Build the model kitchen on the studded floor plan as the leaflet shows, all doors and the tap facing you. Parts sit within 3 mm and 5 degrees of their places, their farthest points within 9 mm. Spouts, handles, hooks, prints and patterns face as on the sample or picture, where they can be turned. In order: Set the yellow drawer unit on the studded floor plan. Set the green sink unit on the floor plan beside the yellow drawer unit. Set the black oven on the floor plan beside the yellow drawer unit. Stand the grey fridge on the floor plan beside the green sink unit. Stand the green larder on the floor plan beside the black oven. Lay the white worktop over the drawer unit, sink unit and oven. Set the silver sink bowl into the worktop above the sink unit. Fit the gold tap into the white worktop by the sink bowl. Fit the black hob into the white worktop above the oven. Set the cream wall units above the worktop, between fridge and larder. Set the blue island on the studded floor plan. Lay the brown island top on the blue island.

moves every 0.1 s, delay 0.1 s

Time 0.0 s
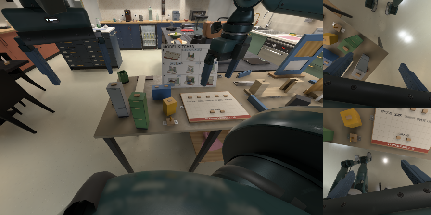C544 R549551335500600499589500546110e610507293 L453535314501600500411501455110e404499259 E472544

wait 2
R501500500
R502500500500499501500
R503501499e503504498
R504502499500498502500e504504496
R504502498499497503500e505506495
R505502498499497503500e506509496
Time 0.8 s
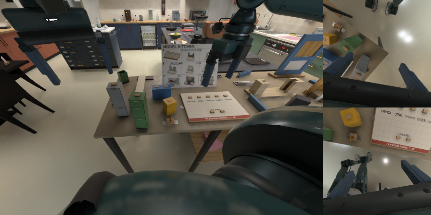C544 R551552335498600499588502548110e612509292 L453535314501600500411501455110e404499259 E472544

R505503498499496503500e507510496
R504504498499495504500e507511496
R504505497499494505500e508514495
R503506497499493505500e508516496
R502506496499492506500e507518497
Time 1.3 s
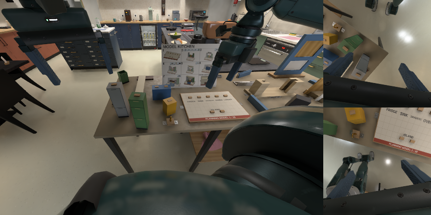C544 R553554333490599497583510555110e616516290 L453535314501600500411501455110e404499259 E472544

R499507496499491506500e506518499
R497507496500490506500e506520500
R495507496500488506500e504520503
R493507496500486507500e502521505
R491507496500485507500e501520506
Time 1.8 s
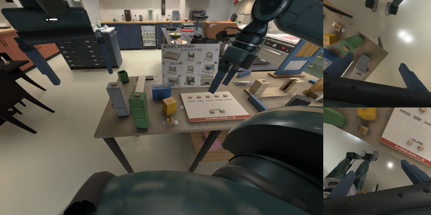C544 R551557331480598493569519570110e619527290 L453535314501600500411501455110e404499259 E472544

R488506495501484506500e499519509
R485505495501483506500e497519513
R484504495502482505500e496517514
R483503495503481505500e494513515
R482502495503480504500e492511516
